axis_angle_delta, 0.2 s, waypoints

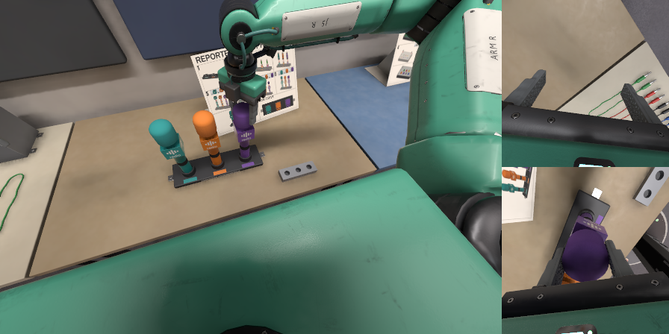R 476 -110 228, 1 0 -100, -82 -58 0, 56. L 446 460 296, -1 0 -100, -60 80 1, 110. Base. Camera 114 -18 567, 48 -15 -86, -30 -95 0

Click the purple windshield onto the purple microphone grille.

right position: 0.1 -0.1 -1.4; rotation: -0.37 0.65 0.67 0.4; gripper: 4.7
left position: 0.2 0.0 0.0; rotation: 0.46 0.89 0.01 0.1
base: 0.0 0.0 0.0
